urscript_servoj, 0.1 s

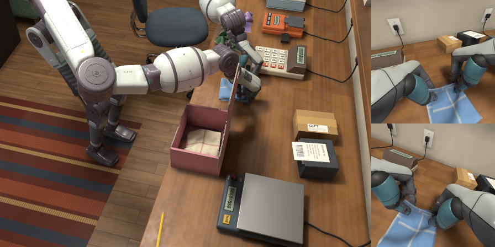R joints 79 30 -72 85 50 -57 49, 794 -10 781, -18 22 -96, 97 18 -14, 0, tips 21 46 154, 25 65 155, 9 54 87. L joints 63 35 -54 95 35 -60 71, 774 70 783, -4 -44 -90, -97 -19 14, 0, tips 19 -49 154, 25 -68 155, 9 -55 86. Torso joints 477. Base. Camera 1004 -1024 1743, -28 60 -75, 91 42 0
servoj([1.3760, 0.5246, -1.2537, 1.4817, 0.8701, -0.9921, 0.8633]) # right
rq_move(255) # right
set_thumb([0.021, 0.046, 0.154]) # right
set_index([0.025, 0.065, 0.155]) # right
set_middle([0.009, 0.054, 0.087]) # right
servoj([1.0990, 0.6094, -0.9494, 1.6630, 0.6171, -1.0555, 1.2350]) # left
rq_move(255) # left
set_thumb([0.019, -0.049, 0.154]) # left
set_index([0.025, -0.068, 0.155]) # left
set_middle([0.009, -0.055, 0.086]) # left
set_torso([0.477])
set_base([0.000, 0.000, 0.0000])

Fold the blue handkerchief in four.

servoj([1.3682, 0.5257, -1.2481, 1.4809, 0.8366, -0.9589, 0.8684]) # right
rq_move(247) # right
set_thumb([0.021, 0.044, 0.153]) # right
set_index([0.024, 0.077, 0.155]) # right
set_middle([0.009, 0.054, 0.092]) # right
servoj([1.0966, 0.6051, -0.9474, 1.6536, 0.5845, -1.0310, 1.2337]) # left
rq_move(245) # left
set_thumb([0.022, -0.041, 0.153]) # left
set_index([0.024, -0.074, 0.155]) # left
set_middle([0.009, -0.054, 0.093]) # left
